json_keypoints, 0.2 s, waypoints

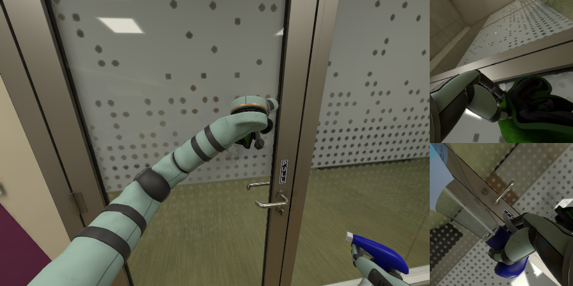R 525 -211 328, 88 -47 -10, 47 88 0, 22, tips 13 23 104, 18 61 105, 4 53 105. L 645 96 666, 87 42 -27, -49 72 -49, 9, tips 8 -18 105, 18 -38 104, 3 -41 107. Base. Head 24 12. Camera 126 36 710, 87 40 -28, 41 -91 -4
{"right": {"points": [419.8, -155.0, 340.4, 515.5, -229.4, 328.2, 535.1, -192.5, 328.2], "thumb": [13.1, 22.6, 103.7], "index": [17.6, 61.0, 104.7], "middle": [4.0, 53.0, 104.6]}, "left": {"points": [540.4, 46.4, 697.6, 637.5, 106.8, 658.4, 651.8, 86.1, 672.6], "thumb": [8.5, -18.0, 105.0], "index": [18.2, -38.1, 104.2], "middle": [2.7, -40.8, 106.8]}, "base": [0.0, 0.0, 0.000], "head": [0.420, 0.209]}

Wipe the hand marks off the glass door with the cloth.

{"right": {"points": [420.0, -155.1, 340.8, 519.1, -222.9, 328.5, 531.8, -199.0, 328.4], "thumb": [14.0, 29.6, 102.7], "index": [17.2, 57.5, 104.5], "middle": [4.1, 51.5, 104.4]}, "left": {"points": [576.1, 21.1, 662.7, 673.5, 89.2, 643.0, 683.6, 74.6, 653.0], "thumb": [13.6, -35.3, 101.5], "index": [16.7, -31.4, 100.8], "middle": [3.7, -34.1, 103.3]}, "base": [0.1, 0.0, 0.000]}
